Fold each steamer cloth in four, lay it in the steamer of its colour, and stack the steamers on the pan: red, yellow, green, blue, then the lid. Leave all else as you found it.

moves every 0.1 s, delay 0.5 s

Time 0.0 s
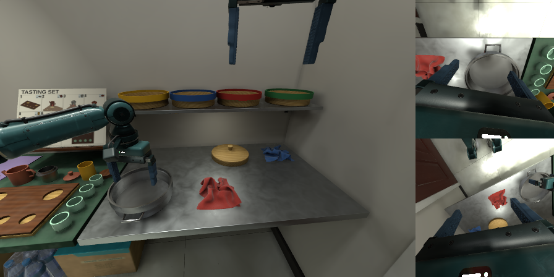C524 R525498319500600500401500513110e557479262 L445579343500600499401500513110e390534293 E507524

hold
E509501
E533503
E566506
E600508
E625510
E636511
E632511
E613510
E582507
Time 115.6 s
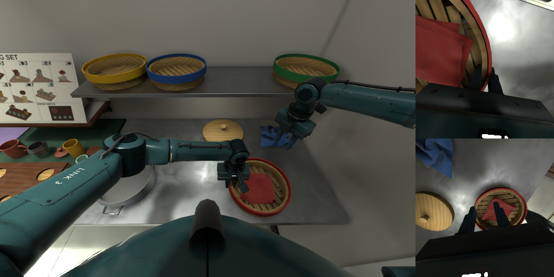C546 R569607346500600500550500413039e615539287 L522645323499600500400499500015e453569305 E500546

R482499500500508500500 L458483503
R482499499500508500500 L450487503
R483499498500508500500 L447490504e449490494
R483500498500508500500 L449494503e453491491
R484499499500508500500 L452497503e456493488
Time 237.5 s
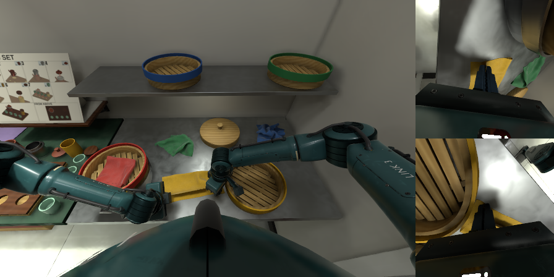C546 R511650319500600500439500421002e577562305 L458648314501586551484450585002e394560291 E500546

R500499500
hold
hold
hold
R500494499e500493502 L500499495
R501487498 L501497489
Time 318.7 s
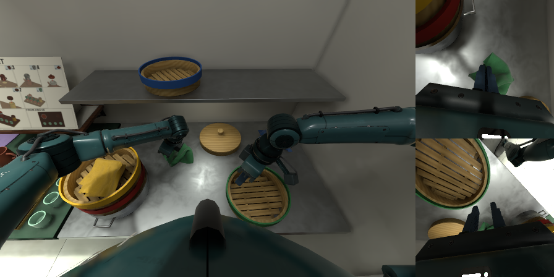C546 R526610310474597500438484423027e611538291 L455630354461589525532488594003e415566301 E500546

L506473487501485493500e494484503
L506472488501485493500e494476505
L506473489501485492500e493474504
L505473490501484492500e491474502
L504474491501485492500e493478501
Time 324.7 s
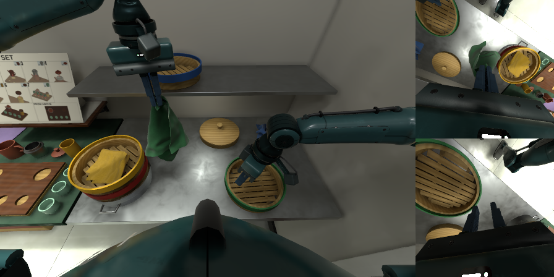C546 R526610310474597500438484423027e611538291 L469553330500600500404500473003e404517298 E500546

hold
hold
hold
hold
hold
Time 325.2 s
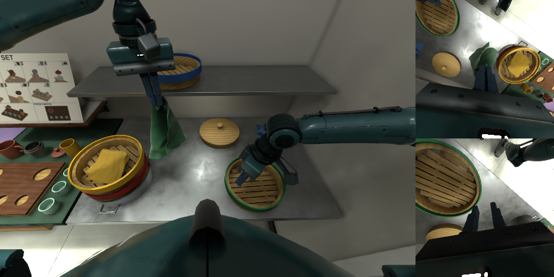C546 R526610310474597500438484423027e611538291 L469553330500600500404500473003e404517298 E500546

hold
hold
hold
hold
hold
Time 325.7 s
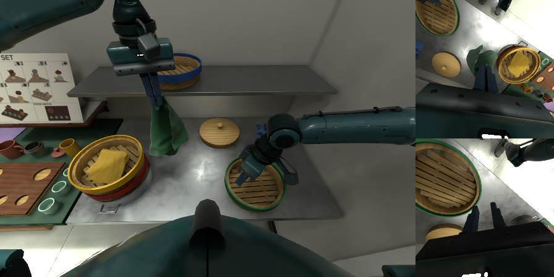C546 R526610310474597500438484423027e611538291 L469553330500600500404500473003e404517298 E500546

hold
hold
hold
hold
hold
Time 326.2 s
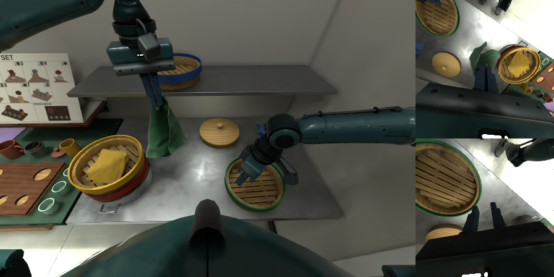C546 R526610310474597500438484423027e611538291 L469553330500600500404500473003e404517298 E500546

hold
hold
hold
hold
hold
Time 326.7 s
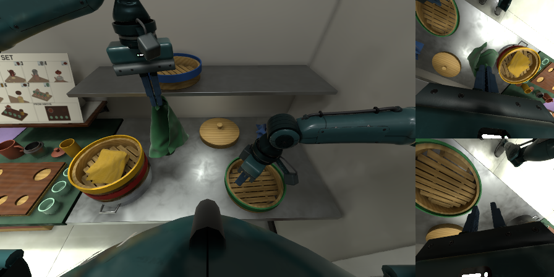C546 R526610310474597500438484423027e611538291 L469553330500600500404500473003e404517298 E500546

hold
hold
hold
hold
hold
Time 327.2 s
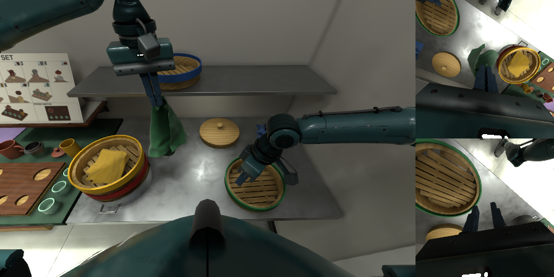C546 R526610310474597500438484423027e611538291 L469553330500600500404500473003e404517298 E500546

hold
hold
hold
hold
hold
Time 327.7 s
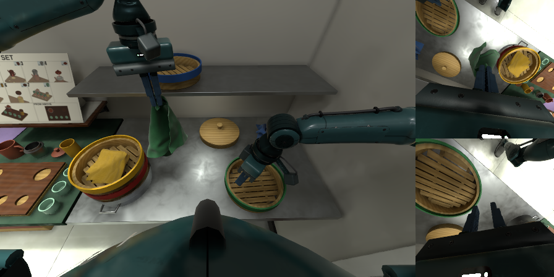C546 R526610310474597500438484423027e611538291 L469553330500600500404500473003e404517298 E500546

hold
hold
hold
hold
hold
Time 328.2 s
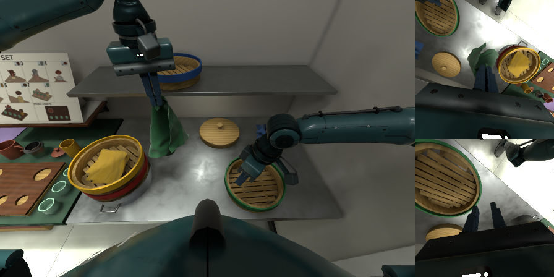C546 R526610310474597500438484423027e611538291 L469553330500600500404500473003e404517298 E500546

hold
hold
hold
hold
hold
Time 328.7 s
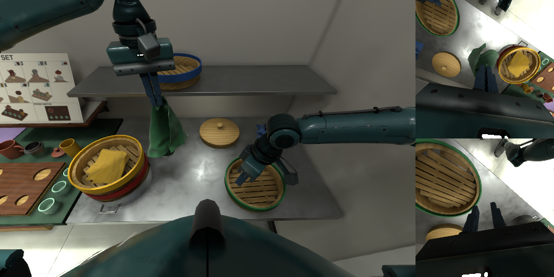C546 R526610310474597500438484423027e611538291 L469553330500600500404500473003e404517298 E500546

hold
hold
hold
hold
hold
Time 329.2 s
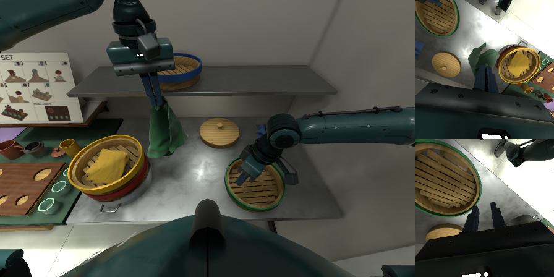C546 R526610310474597500438484423027e611538291 L469553330500600500404500473003e404517298 E500546

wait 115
R496499503502500502500 L499499501500497500500
R491497507504500504500 L499498503500494500500
R486495512506500506500 L498497504500490500500
R483493515507500507500 L498497505500487500500
R482492516508500508500 L497497506500486500500
R482491516508501509500 L497496506500486500500
R482491515508501509500 L497496506500485500500
R483491514508500509500 L498496506500485500500
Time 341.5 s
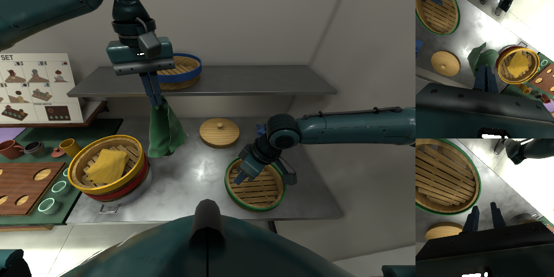C546 R525609311472596502439484423027e611538291 L469552330500600500404500470003e404517298 E500546

R483491514508500509500 L497496506500486500500
R484490513508500509500 L497496506500486500500
R485490511508500508500 L497496506500486500500
R486489511509501508500 L498497506500486500500
R486489510509501509500 L498497506500486500500
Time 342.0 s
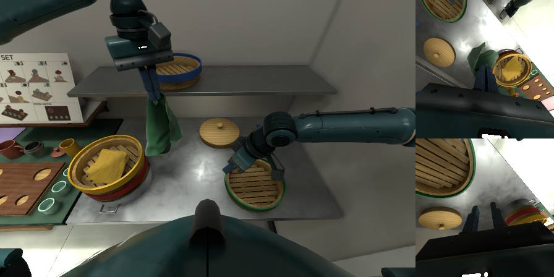C546 R515605319458589516440486421027e610540292 L467551333500600500415500447003e404516298 E500546

R487489509508500509500 L497497506500486500500
R487488509508500509500e501505499 L497496506500486500500
R488488509508500509500 L497496506501485500500
R488488508508500509500 L498496506501485500500e501493498
R489488508508501508500 L498496506500486500500
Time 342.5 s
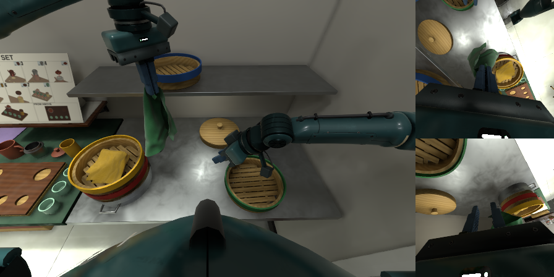C546 R508600325447580527442488419027e609543292 L466549336500600500430500429003e405514298 E500546

R488486508508501508500 L497496506500486500500
R488486507508500509500 L497497506500486500500
R489486507509500509500 L497496506500486500500
R490486507509500509500 L497496506500486500500
R491486506508500508500 L497496506500486500500
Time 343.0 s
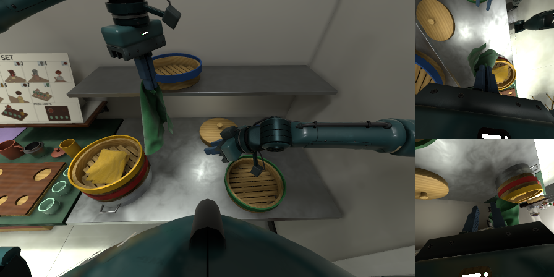C546 R501594330435566538443491418027e609547291 L465547339500600500451500413003e406513297 E500546

R491485505508500508500 L497496506500485500500
R491485505508501509500 L498496505500485500500e503491497
R492485505508501509500 L498496505500486500500e503487495
R493484504508500509500 L497496506500486500500e503489496
R493484503508500508500 L497496506500486500500
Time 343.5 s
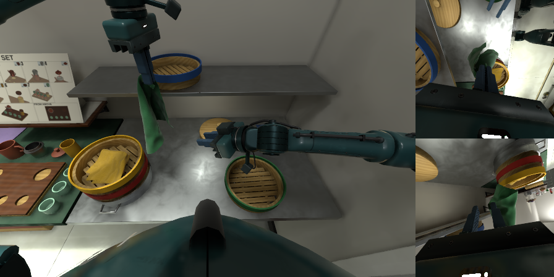C546 R494587334426547548444495417027e608555290 L463545343500600500477500403003e407511297 E500546

R494487502507500507500 L498498505500489500500
R496490501505501505500 L498498504500492500500
hold
R500498500501500501500 L500499500500498500500
hold
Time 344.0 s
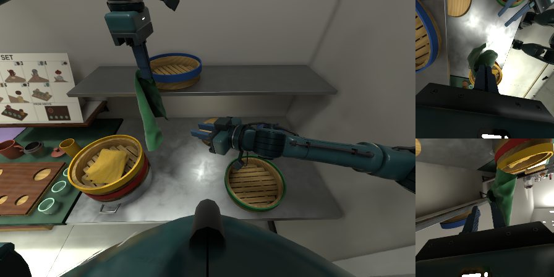C546 R490578337420528554444498417027e607564288 L462543346500600500503500400003e408506296 E500546

L500500500
hold
hold
hold
hold
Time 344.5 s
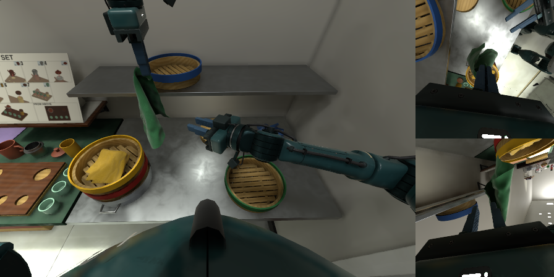C546 R488574337419517556443500418027e606569287 L461542347500600500515500401003e409506296 E500546

hold
hold
hold
hold
hold
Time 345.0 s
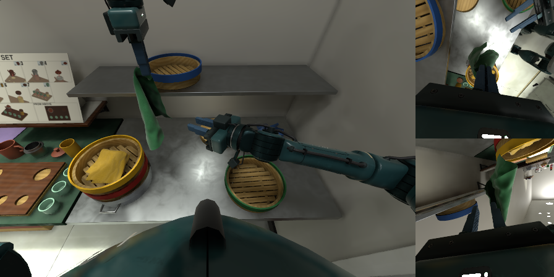C546 R488574338419517556444500417027e606569286 L461542347500600500515500401003e409506296 E500546

hold
hold
hold
hold
hold
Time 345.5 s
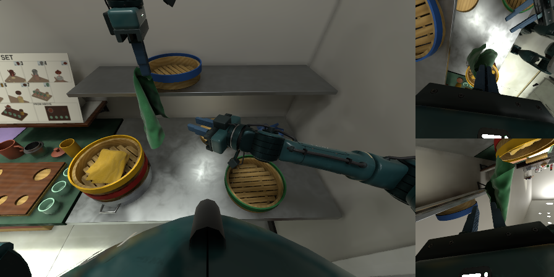C546 R488574338419517556444500417027e606569286 L461542347500600500515500401003e409506296 E500546

hold
hold
hold
hold
hold
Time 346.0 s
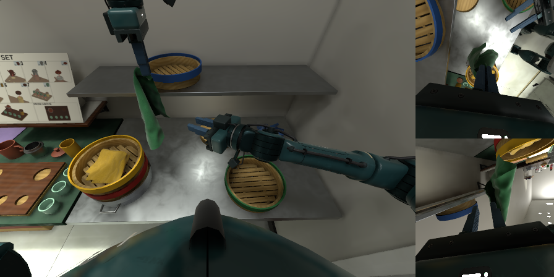C546 R488574338419517556444500417027e606569286 L461542347500600500515500401003e409506296 E500546

hold
hold
hold
hold
hold
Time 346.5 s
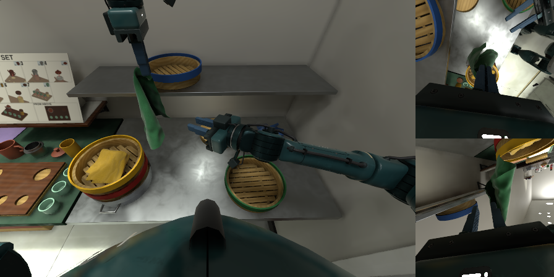C546 R488574338419517556444500417027e606569286 L461542347500600500515500401003e409506296 E500546

hold
R496501502500499500500
R492502505500498500500
R488503508500497500500
R485504509500496500503
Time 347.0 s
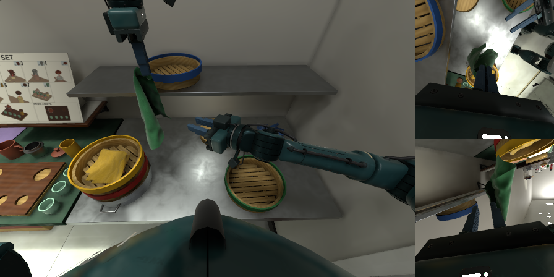C546 R488574338419517556444500417027e606569286 L461542347500600500515500401003e409506296 E500546

R483504510500495500500
R483504510500495500500
R484504510500496500500
R484504510500496500500
R484505510500496500500
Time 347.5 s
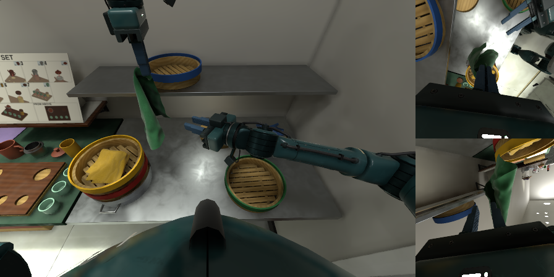C546 R485575340417517553446500416027e603569289 L461542347500600500515500401003e409506296 E500546

R484504510500496500500
R487504508499496500503
R491502506
R495501503500499500500
hold
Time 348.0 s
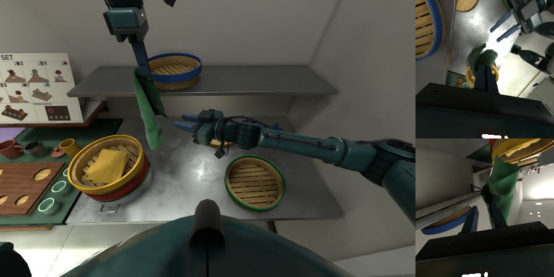C546 R476577345413517546453500412030e596567295 L461542347500600500515500401003e409506296 E500546

hold
hold
hold
R498501501
R495501502
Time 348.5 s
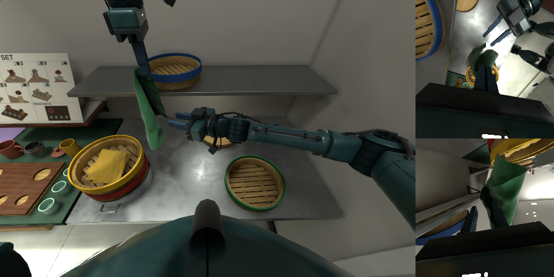C546 R471578348411517542457500410033e591564299 L461542347500600500515500401003e409506296 E500546

R492501504
R491501505
R490501506500500499500
R489501505
R491501504
R494501503
hold
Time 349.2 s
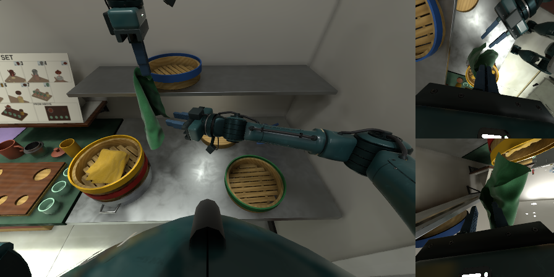C546 R469579349411517542457500410033e589564300 L461542347500600500515500401003e409506296 E500546

R499500501
hold
hold
hold
R500500500500500500467
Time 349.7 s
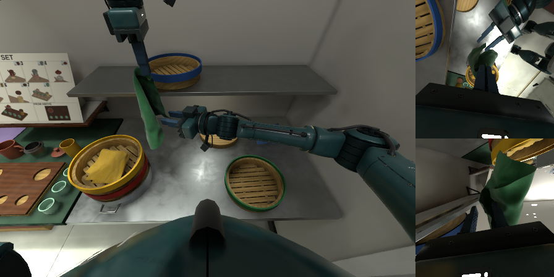C546 R464579352411518542457500410033e584564302 L461542347500600500515500401003e409506296 E500546

hold
hold
hold
hold
hold
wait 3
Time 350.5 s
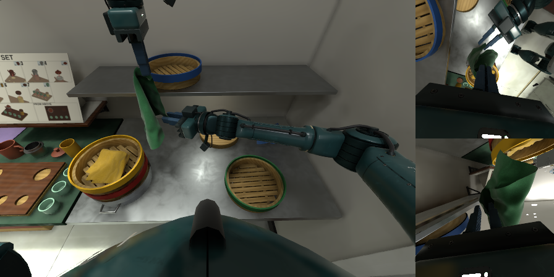C546 R464579352411518542457500410018e584564303 L461542347500600500515500401003e409506296 E500546

hold
R502500499500499498500 L499501500500503500500
R505500498499498496500 L498503500500508500500
R508499497498498494500 L496505499500512500500
R510500496498498493500 L495506498500515500500
R510500496498497492500 L494506497500517500500
R511500496498497491500 L494506497501518500500
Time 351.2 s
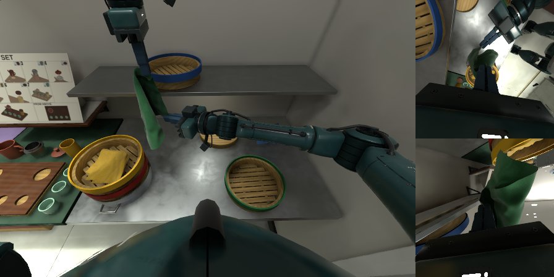C546 R464579352411518542457500410002e584564303 L461542347500600500515500401003e409506296 E500546

R511499495498497491500 L495506497501517500500
R511500494498497491500 L495507497500517500500
R511500494498497491500 L496507496500517501500
R511500494498497491500 L496507496500517501500e494502497
R510499493498497491500 L497507495500518500500
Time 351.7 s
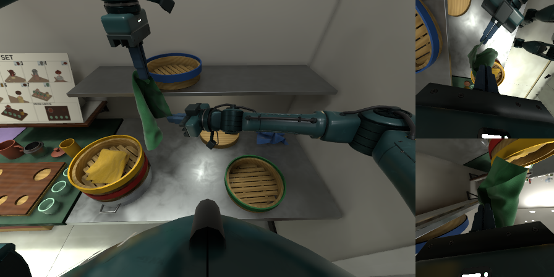C546 R468579350412528538461502408002e587550305 L459544347500600500494500400003e407508296 E500546

R510499493498497491500 L498507495500518500500
R510500492498497491500 L498507495500517500500
R511500493498497491500 L499508495500517500500
R511500492498496491500 L499508494500517500500
R511499492498496491500 L500508494500517500500
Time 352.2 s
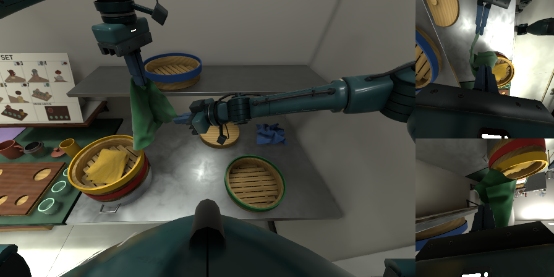C546 R474579347416543533466505406002e586528306 L456548345500600500463500407003e403511295 E500546

R511499491498497491500 L500508493500517500500
R512499491498497491500 L500508492500517500500
R513499490498497491500 L500509491500517500500
R513498489498497491500e484476485 L500509491500517500500
R512498488498497491500e492483487 L500509490500518500500
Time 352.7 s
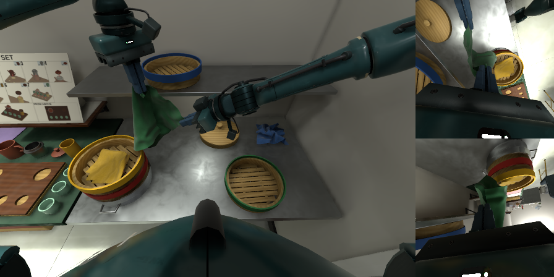C546 R480579344422557527472506404002e579506302 L456552342500600501436500423003e400514294 E500546

R512499488498497491500e498488490 L501509490500518500500e494502496
R511499488498497492500e500490491 L501509489500517500500
R511498488498497492500e500490491 L500509489500517501500
R510499488498497491500e498490491 L500509489500517501500
R510498489498497491500e497490491 L500509490500517500500
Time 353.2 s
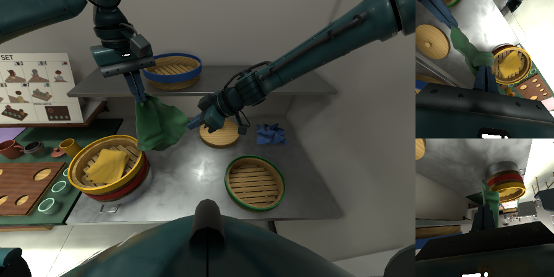C546 R486578339431569521478507403002e568489294 L456556338500600500416500446003e397517293 E500546

R508498489498497491500e495491491 L500509489500517500500
R508499489498497491500e493491491 L500509489500517500500
R507499488498497491500e491491491 L500508489500517500500
R507499488499497491500e491491491 L500508489500517500500
R507498489499497492500 L501508489500517500500
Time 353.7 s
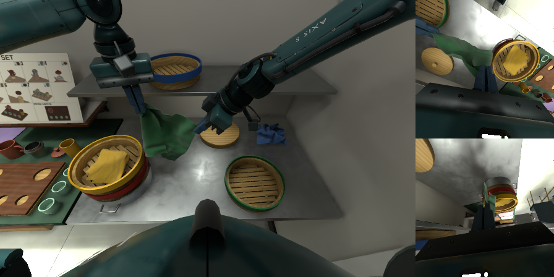C546 R492578333440579516483507402002e568484289 L456560333500600501404500472003e394519292 E500546

R507498489498497492500 L501508489500518500500
R507498489498498492500 L501508489500517500500
R506498489498497492500 L501508489500517500500
R505498488498497492500e491494492 L501508489500517500500
R505498488498497492500e493495493 L502508489500518501500
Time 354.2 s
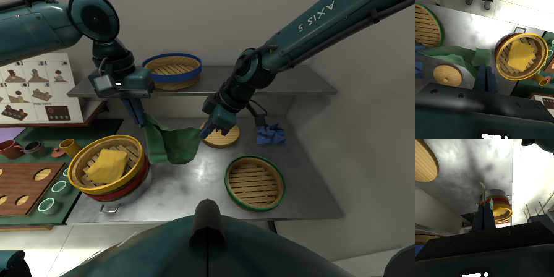C546 R496577328453588510489506401002e564479284 L456565327500600501400500502003e391522290 E500546

R505499488498497492500e493495494 L502508488500517501500
R505498488498497492500e492496494 L502508487499517500500
R505498488498498491500e492496494 L501508488499517500500
R504498489499498491500e492497494 L502508488500517500500
R503499491499498494500 L502506490500514500500
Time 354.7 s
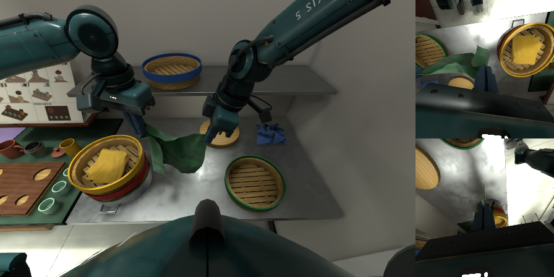C546 R500576322466594505495504400002e559474279 L456569321500600501406500533003e389525289 E500546

R502499493499498496500 L501504493500510500500
L501502497500505500500
hold
hold
R500500500 L500500500
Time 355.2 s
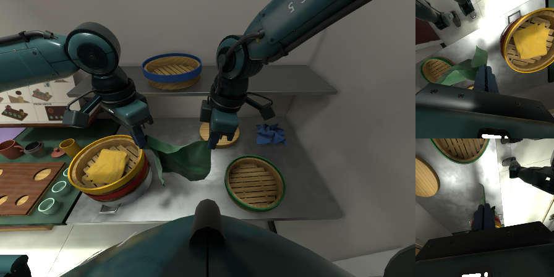C546 R502575315480598501499501400002e555472275 L457573315500600500420500561003e388527288 E500546

hold
hold
hold
hold
hold
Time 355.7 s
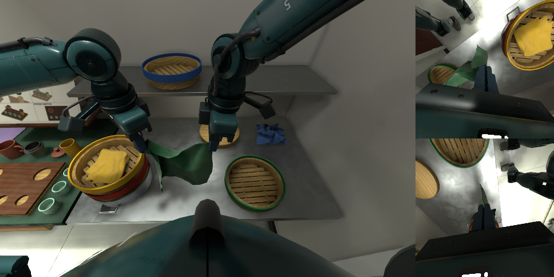C546 R503575313486599500501500400002e553472274 L458575313500600500429500570003e387527288 E500546

hold
hold
hold
hold
hold
